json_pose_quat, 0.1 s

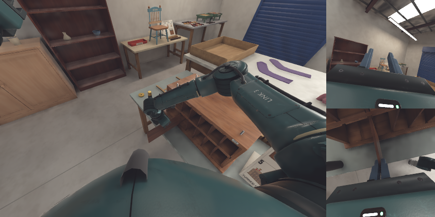R 472 -101 119, 18 -38 -91, -91 -42 0, 5. L 521 260 667, 89 -9 46, -10 -100 0, 42. Base. Head -11 47. Camera 107 -15 647, 67 -13 -73, -18 -98 0
{"right": {"position": [0.472, -0.101, 0.119], "rotation": [0.113, 0.822, -0.528, 0.180], "gripper": 0.005}, "left": {"position": [0.521, 0.260, 0.667], "rotation": [0.040, 0.521, -0.026, 0.852], "gripper": 0.042}, "base": [0.000, 0.000, 0.000], "head": [-0.185, 0.824]}

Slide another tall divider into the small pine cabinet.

{"right": {"position": [0.473, -0.103, 0.117], "rotation": [0.111, 0.824, -0.528, 0.174], "gripper": 0.000}}
